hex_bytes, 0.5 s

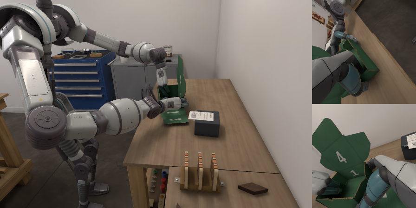R 64 516 1023, 0 47 88, 100 0 0, 119, tips 21 -20 147, 30 140 147, 6 139 150. L 41 519 1195, 29 91 30, -3 -31 95, 11, tips 22 -38 151, 23 -82 153, 9 -57 79. Base. Camera 559, -3 45 89, 100 6 0

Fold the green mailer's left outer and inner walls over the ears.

8008008008008008000028008008007FC7FC7F48008008008407A086C7C480D7F7FFF8097BA7FB80F83A7FA7FE81D86B800800800
